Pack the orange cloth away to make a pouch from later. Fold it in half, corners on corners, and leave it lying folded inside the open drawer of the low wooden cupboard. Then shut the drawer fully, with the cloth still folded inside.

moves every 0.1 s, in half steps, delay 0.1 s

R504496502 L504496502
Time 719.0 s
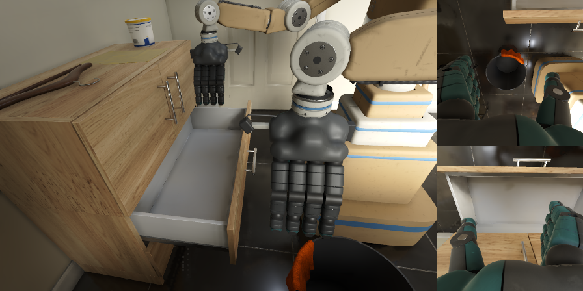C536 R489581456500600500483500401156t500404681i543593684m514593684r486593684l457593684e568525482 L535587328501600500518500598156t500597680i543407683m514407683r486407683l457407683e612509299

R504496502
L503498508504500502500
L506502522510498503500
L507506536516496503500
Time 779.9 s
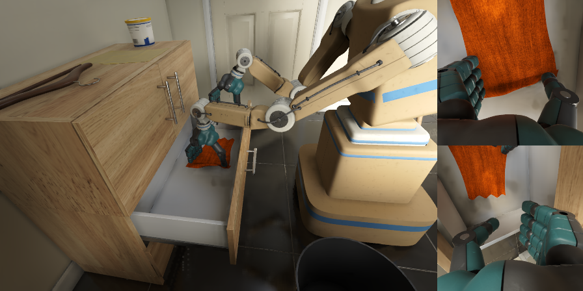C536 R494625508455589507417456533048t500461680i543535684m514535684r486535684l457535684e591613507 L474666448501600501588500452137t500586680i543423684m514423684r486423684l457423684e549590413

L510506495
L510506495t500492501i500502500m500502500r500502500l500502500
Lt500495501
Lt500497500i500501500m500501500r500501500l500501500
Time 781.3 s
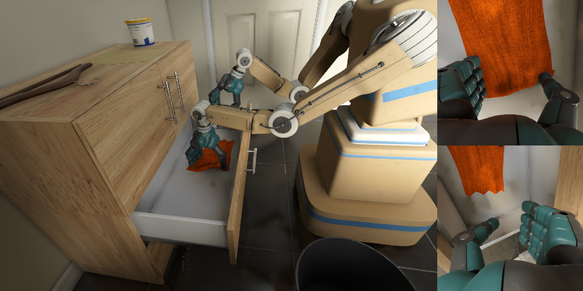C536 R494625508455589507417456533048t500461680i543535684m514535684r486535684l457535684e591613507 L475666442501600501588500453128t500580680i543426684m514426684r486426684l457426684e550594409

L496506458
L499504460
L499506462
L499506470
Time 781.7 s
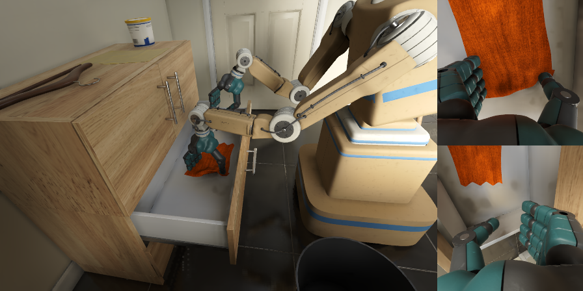C536 R494625508455589507417456533048t500461680i543535684m514535684r486535684l457535684e591613507 L474666434501600501588500453127t500580680i543426684m514426684r486426684l457426684e550595403

L502504478
L503504486
L503506492
hold
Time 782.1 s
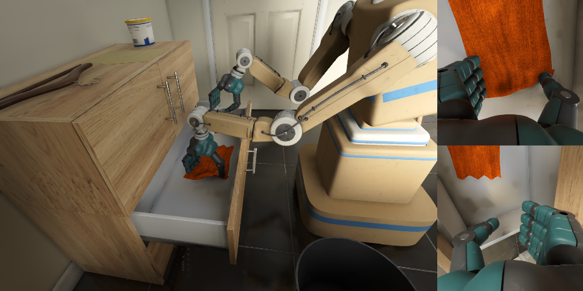C536 R494625507456589507417456533048t500461680i543535684m514535684r486535684l457535684e591613507 L473666430501600501588500453127t500579680i543426684m514426684r486426684l457426684e550596401

hold
L504482496t500498501i500501500m500501500r500501500l500501500
L503458492t500494501i500502500m500502500r500502500l500502500
L496442482503498508500t500492501i500504500m500504500r500504500l500504500
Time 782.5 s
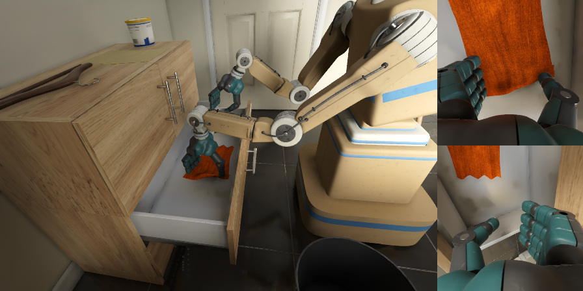C536 R493625507456589507416456533048t500461680i543535684m514535684r486535684l457535684e591613507 L473664429501600501588500453126t500578680i543427684m514427684r486427684l457427684e550596400

L491442469503494512500t500492501
L488450455503492514500t500498499i500504500m500504500r500504500l500504500
L486456449504492518500t500494499i500509500m500509500r500509500l500509500
L488462451501494516500t500490499i500512500m500512500r500512500l500512500
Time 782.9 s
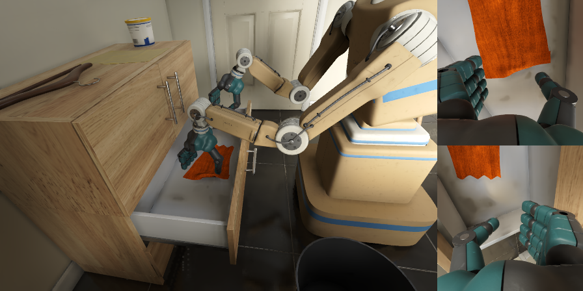C536 R494625507455589507417456533048t500461680i543535684m514535684r486535684l457535684e591613507 L471653423492600503589508456116t500572681i543430683m514430683r486430683l457430683e553600393

L489470461501494512500t500489500i500512500m500512500r500512500l500512500
L492482479501496508500t500488500i500512500m500512500r500512500l500512500
Lt500488500i500512500m500512500r500512500l500512500
Lt500488500i500512500m500512500r500512500l500512500
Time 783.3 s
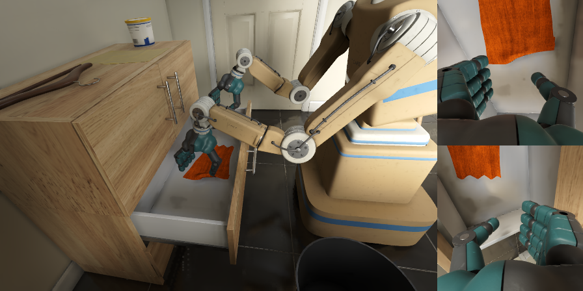C536 R494625507456589508417456533048t500461680i543535684m514535684r486535684l457535684e591613507 L468647415482598504590518460090t500561680i543446684m514446684r486446684l457446684e555602385

L502496502t500488500i500512500m500512500r500512500l500512500
Lt500488500i500512500m500512500r500512500l500512500
Lt500488500i500505500m500505500r500505500l500505500
Lt500488500i500505500m500505500r500505500l500505500
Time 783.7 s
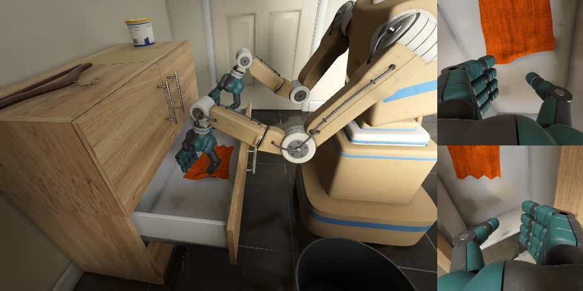C536 R493625507455589508417456533048t500461680i543535684m514535684r486535684l457535684e591613507 L468647415482598503590518460063t500549681i543460684m514460684r486460684l457460684e555602385

Lt500499500i500501500m500501500r500501500l500501500
Lt500497499i500504499m500504499r500504499l500504499
Lt500496500i500503500m500503500r500503500l500503500
Lt500497500i500501500m500501500r500501500l500501500
Lt500499500
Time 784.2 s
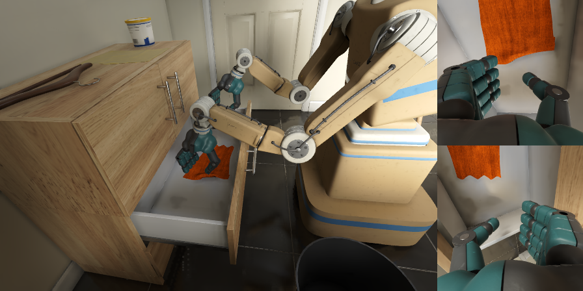C536 R493625507455589508417456533048t500461680i543535684m514535684r486535684l457535684e591613507 L468647415482598503590518460052t500542680i543464683m514464683r486464683l457464683e555602385

R500502496500500498500 L502496502t500499500i500501500m500501500r500501500l500501500
R496520478497502490500 L503494510t500497500
R492538457494506482500 L505492516t500498500
R489552443494508476500 L506492520500498502500t500497500
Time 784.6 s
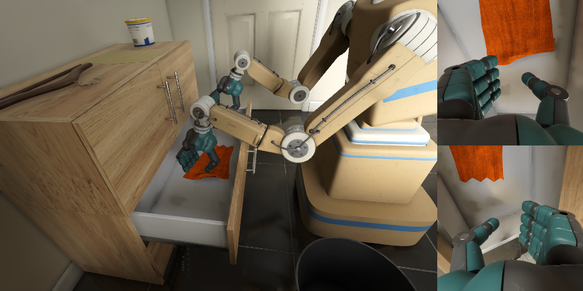C536 R493629504460592507415461534048t500461680i543535684m514535684r486535684l457535684e590612506 L469647416482598503590518460050t500540680i543464683m514464683r486464683l457464683e555602386

R488560435494508472500 L506492522t500499500
R486564431493508470500 L506492524502498502500
R486566431492508473500 L506490522
R486566433492508477500 L506492520500498500500
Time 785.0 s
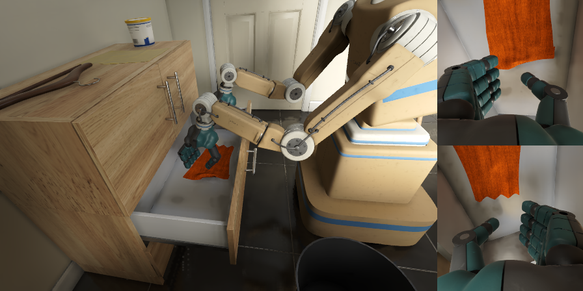C536 R490643489482598504411482541048t500461680i543535684m514535684r486535684l457535684e581606497 L469646421481598504590519461048t500539680i543464683m514464683r486464683l457464683e556603389

R488564437494508482500 L506492520500498500500
R489558449495506486500 L505492516500498502500
R493554461495506490500 L505492512
R496544480497504494500 L505494510
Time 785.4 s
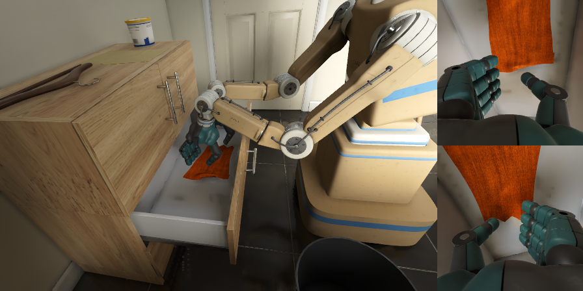C536 R487656477496600502411496546048t500461680i543535684m514535684r486535684l457535684e572597492 L470645424480598504591520462048t500539680i543464683m514464683r486464683l457464683e557603392

R501532494498502498500 L503496510
R502512502 L503496506
R502500502
hold
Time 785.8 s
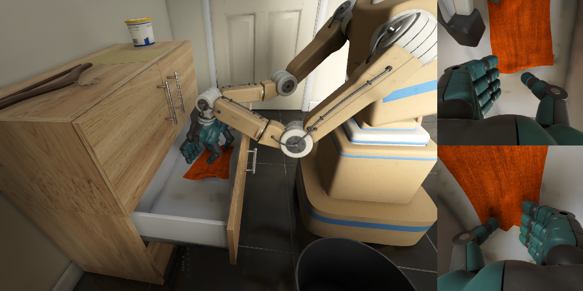C536 R487664474500600501412499548048t500461680i543535684m514535684r486535684l457535684e569593491 L471645426480598504591520463048t500539680i543464683m514464683r486464683l457464683e557603394

hold
R502500504500500500500
R504500518500498500500
R505500532500496502500
R505502540500494502500
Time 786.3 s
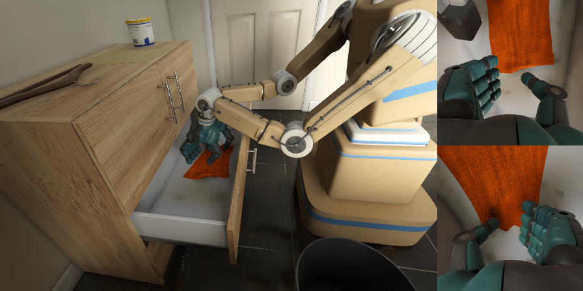C536 R487664476500600500412500547048t500461680i543535684m514535684r486535684l457535684e569593492 L471645426480598504591520463048t500539680i543464683m514465683r486464683l457464683e557603394

R506502544500494500500
R506502548500496500500
R504502548500496502500
R506502546502494502500
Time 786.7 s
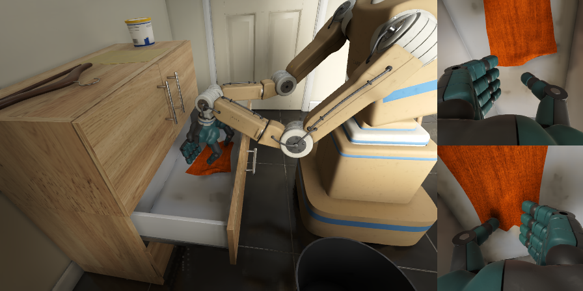C536 R487664485500600499410500544048t500461680i543535684m514535684r486535684l457535684e570595497 L471645426480598504591520463048t500539680i543464683m514464683r486464683l457464683e557603394

R506502546502494500500t500501501
R506502548502494500500
R506502546500494502500
R506504544500494502500
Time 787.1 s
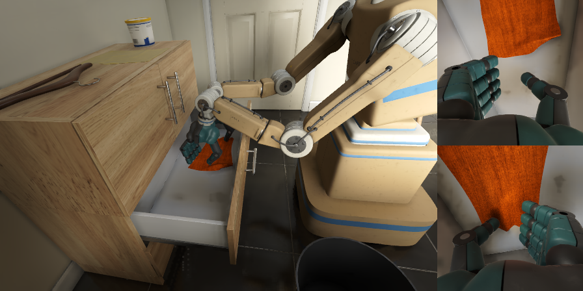C536 R487664493500600499408500540048t500462680i543535684m514535684r486535684l457535684e570597503 L471645426480598504591520463048t500539680i543464683m514464683r486464683l457464683e557603394

R505504538
R504502524502498500500
hold
Rt500499500
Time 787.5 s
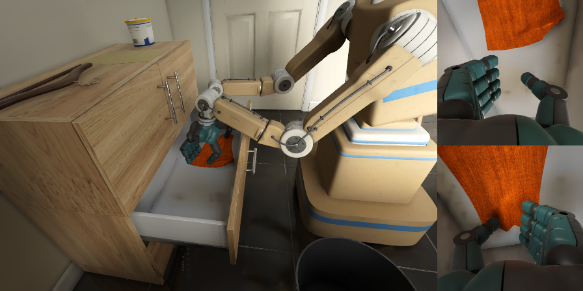C536 R488664500500600499407501538047t500462681i543535684m514535684r486535684l457535684e571597507 L471645426480598504591520463048t500539680i543464683m514465683r486465683l457464683e557603394

R504502504
L505498506
L514512523499500494500
L524528544497500488500
R504502504 L529538558497500484500
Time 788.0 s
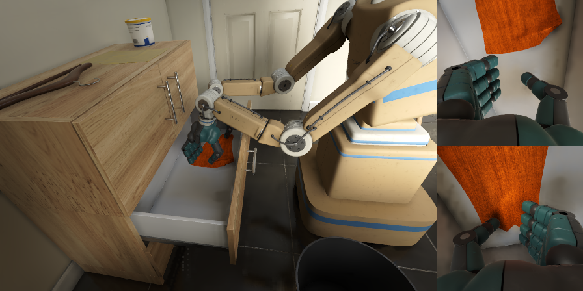C536 R488664500500600499407500538047t500462680i543535684m514535684r486535684l457535684e571597507 L472648429483599503591517463048t500539680i543465683m514465683r486465683l457465683e557603395

L532542563496500482500
Rt500499500 L527544552497498484500
L521544536497498488500
L512540519499498492500
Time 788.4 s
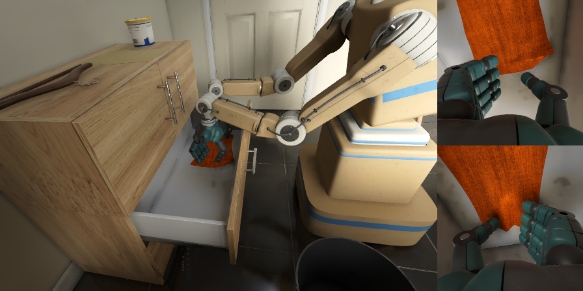C536 R488664500500600499407500538047t500462680i543535684m514535684r486535684l457535684e571597507 L478657441495600501593505463048t500539680i543465683m514465683r486465683l457465683e556600406

L505528508499498494500
R504502502 L504512502
hold
hold
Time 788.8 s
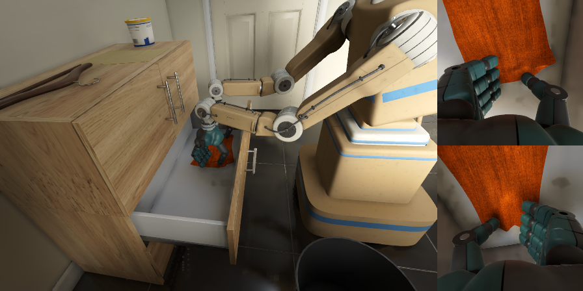C536 R488664500500600499407500538048t500462680i543535684m514535684r486535684l457535684e571597507 L480664443500600499593500464048t500539680i543465683m514465683r486465683l457465683e555598409

hold
hold
R504504502t500499501 L502500498
L502504498
R504506504 L502508500
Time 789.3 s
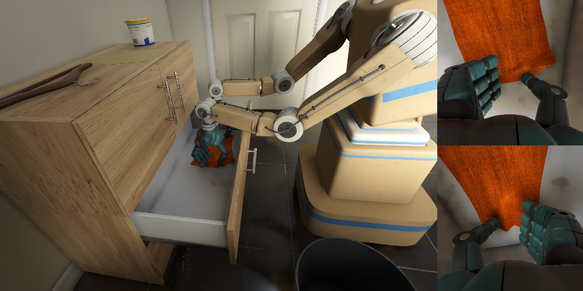C536 R488664500500600499407500538048t500462680i543535684m514535684r486535684l457535684e571597507 L480664443500600500593500464048t500539680i543465683m514465683r486465683l457465683e555598409

L502506500
L502506500
Rm500501500 L502508500
R504506502
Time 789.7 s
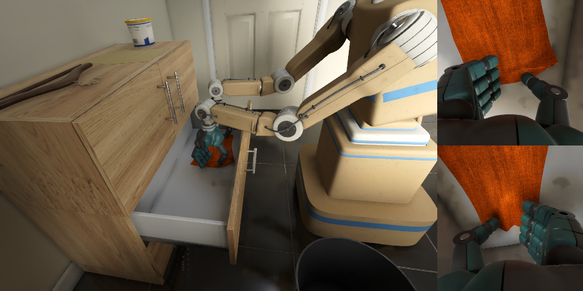C536 R488664500500600499407500538048t500462680i543535684m514535684r486535684l457535684e571597507 L480665443500600499593499464048t500539680i543465683m514465683r486465683l457465683e555598409

Rt500498501
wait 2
Rt500498500m500501499
L502506500
L502504500502500500500
hold
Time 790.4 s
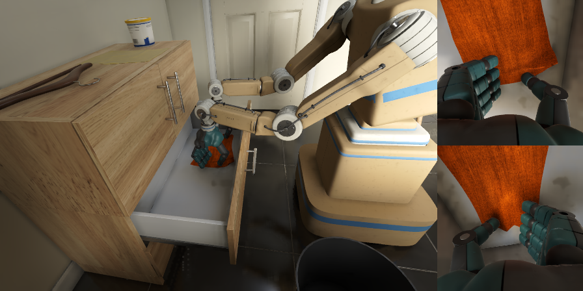C536 R488664500500600499407501538048t500461680i543535683m514535683r486535683l457535683e570597507 L479665443501600499593499464048t500539680i543465683m514465683r486465683l457465683e554597410

Rr500501500 Lt500499500
Ri500501500
Lt500498500
Rt500499501 L504504500500500502500t500498500
Rm500501500 Lt500498501
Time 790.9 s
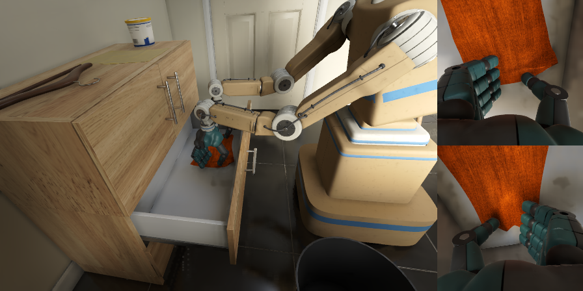C536 R488664500500600499407500538048t500461680i543535683m514535683r486535683l457535683e571597507 L479665443501600500593499464048t500539680i543465683m514465683r486465683l457465683e554597409

hold
R504506502500500500500
L504506500500500500500
R504506502500500498500m500500501
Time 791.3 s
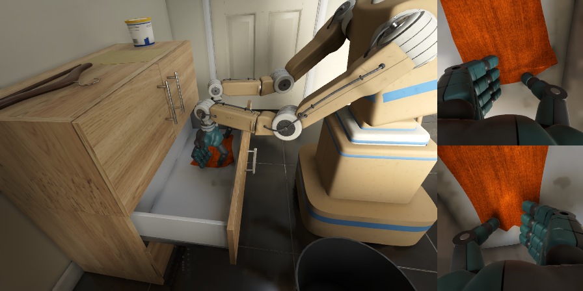C536 R488664500501600499407501538048t500461680i543535683m514535683r486535683l457535683e570596507 L479665443501600499593498464048t500539681i543465683m514465683r486465683l457465683e554597410

L502506500500500500500
hold
R506506501t500500499m500501500 L504506498
Rt500500499
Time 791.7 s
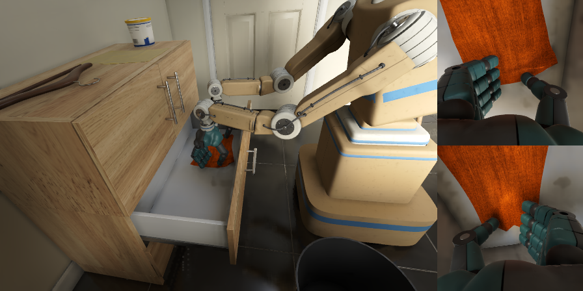C536 R487664500501600499407501538048t500461681i543535683m514535683r486535683l457535683e570596508 L479665443502600499593497464047t500538681i543465683m514465683r486465683l457465683e553596410

Lt500499500
hold
Ri500501501m500501501r500501501 Li500499501m500499501r500499501
Rt500501501
R506506501500500500500 Lt500499499
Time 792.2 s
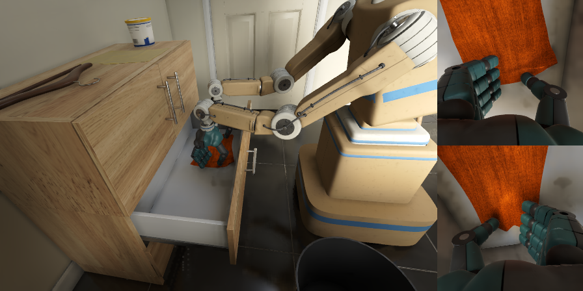C536 R487664500500600499407501538048t500461680i543535683m514535683r486535683l457535683e570596508 L479665443502600499593498464047t500538681i543465683m514465683r486465683l457465683e553596410

hold
hold
Rm500501500
Li500498500m500498500r500498500
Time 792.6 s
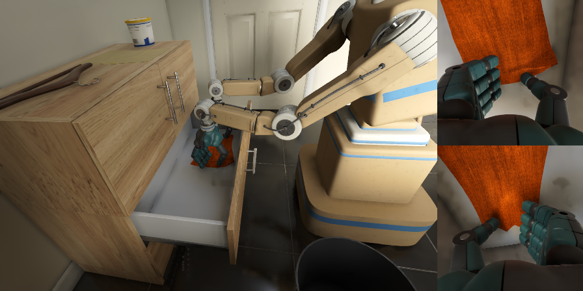C536 R488664500500600499407501538048t500462680i543535684m514535684r486535684l457535684e571597508 L479665443501600499593498464046t500537680i543465684m514465684r486465684l457465684e554597410

Lt500501500
Rr500501500
Rt500504500i500496500m500496500r500496500l500496500 Lt500497500i500503500m500503500r500503500l500503500
R504506502t500505500i500494500m500494500r500494500l500494500 Lt500496500i500504500m500504500r500504500l500504500
Rt500505500 Li500504500m500504500r500504500l500504500
Rt500505500i500494500m500494500r500494500l500494500 Lt500496500i500504500m500504500r500504500l500504500
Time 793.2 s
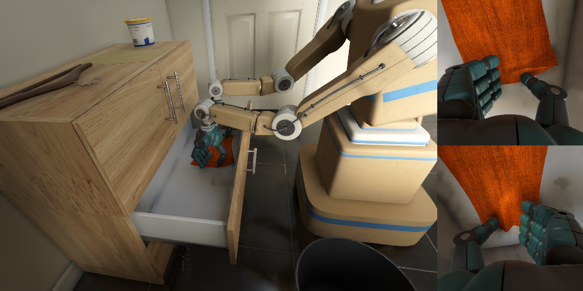C536 R488664500500600499407501538044t500463681i543533684m514533684r486533684l457533684e570597508 L479665443501600499593498464043t500536680i543467683m514467683r486467683l457467683e553597410

Rt500505500i500495500m500495500r500495500l500495500 Lt500496500i500504500m500504500r500504500l500504500
Rt500505500i500495500m500495500r500495500l500495500 L506506497t500496500i500504500m500504500r500504500l500504500
Rt500505500i500495500m500495500r500495500l500495500 Lt500496500i500504500m500504500r500504500l500504500
Rt500505500i500495500m500495500r500495500l500495500 Lt500496500i500504500m500504500r500504500l500504500
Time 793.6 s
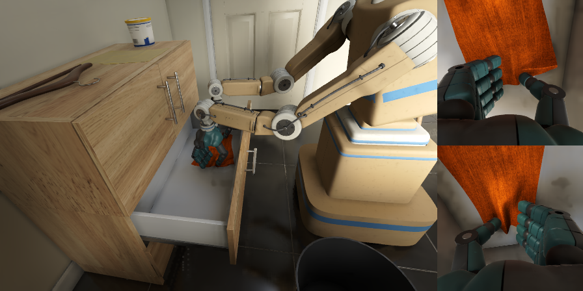C536 R488664500500600499407501538034t500467680i543526684m514526684r486526684l457526684e570597508 L479665443501600499593498464036t500533680i543472683m514472683r486472683l457472683e553597410

Rt500505500i500495500m500495500r500495500l500495500 Li500504500m500504500r500504500l500504500
Rt500505500i500495500m500495500r500495500l500495500 Lt500496500i500504500m500504500r500504500l500504500
Rt500505500i500495500m500495500r500495500l500495500 L506508497i500504501m500504501r500504501l500504501
Rt500505500i500495500m500495500r500495500l500495500 Lt500497501i500504501m500504501r500504501l500504501
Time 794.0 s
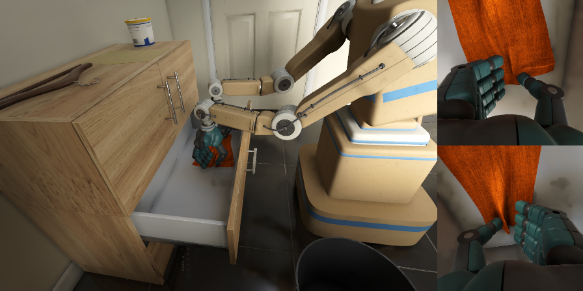C536 R488664500501600499407501538024t500471680i543521684m514521684r486520684l457521684e570597508 L479665443502600499593498464028t500530680i543476683m514476683r486476683l457476683e553597410

Rt500505500i500495500m500495500r500495500l500495500 L506506497t500497500i500504500m500504500r500504500l500504500
Rt500505500i500495500m500495500r500495500l500495500 L508508497t500496501i500505500m500505500r500505500l500505500
Ri500495500m500495500r500495500l500495500 Lt500496500i500505500m500505500r500505500l500505500
Rt500504500i500495500m500495500r500495500l500495500 Lt500496500i500505500m500505500r500505500l500505500
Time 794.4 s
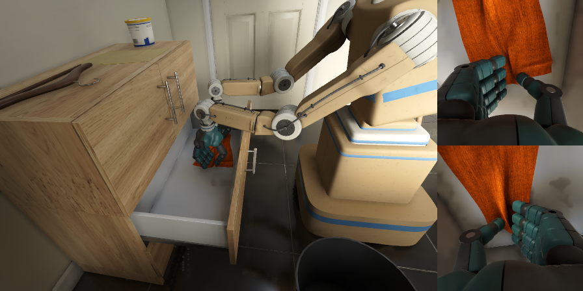C536 R488664500501600499407501538013t500475680i543515683m514515683r486515683l457515683e570597508 L479665443501600499593498464020t500527680i543481683m514481683r486481683l457481683e553597410

Rt500504500i500495500m500495500r500495500l500495500 Lt500495500i500505500m500505500r500505500l500505500
Rt500504500i500495500m500495500r500495500l500495500 L506506497i500505500m500505500r500505500l500505500
Rt500504500i500495500m500495500r500495500l500495500 Lt500496500i500505500m500505500r500505500l500505500
Rt500504500i500495500m500495500r500495500l500495500 Lt500496500i500505500m500505500r500505500l500505500
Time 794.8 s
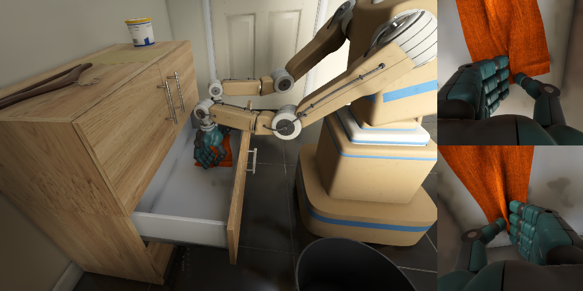C536 R488664500501600499407501538005t500479680i543509683m514509683r486509683l457509683e570597508 L479665444502600499593498464012t500524680i543486683m514486683r486486683l457486683e553597410

Lt500496500i500505500m500505500r500505500l500505500
Rt500504500 Lt500496500i500505500m500505500r500505500l500505500
Rt500501500 Lt500496500i500505500m500505500r500505500l500505500
Rt500507498i500497499m500497499r500497499l500497499 Lt500496500i500504500m500504500r500504500l500504500
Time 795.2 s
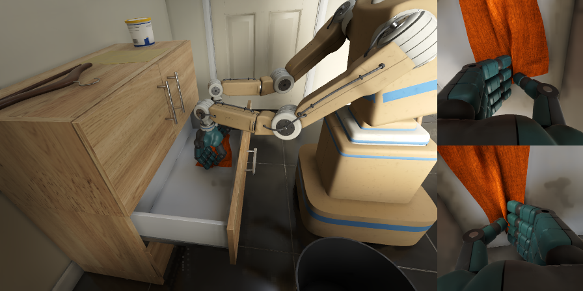C536 R488664500501600499407501538000t500481680i543504684m514504684r486504684l457504684e570597508 L479665443502600499593498464002t500520680i543492683m514492683r486492683l457492683e553597410

Rt500511496i500495498m500495498r500495498l500495498 Lt500496500
Rt500513495i500494498m500494498r500494498l500494498 Lt500496500
Lt500499500
Ri500495498m500495498r500495498l500495498 L504508498t500495498i500503499m500503499r500503499l500503499
